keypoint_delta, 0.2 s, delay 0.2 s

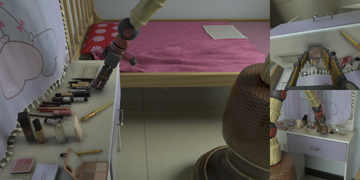R -154 563 827, -47 88 6, -10 1 -99, 55. Camera 607, 0 59 80, 100 0 0

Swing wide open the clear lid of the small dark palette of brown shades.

R514506499473485495475484506
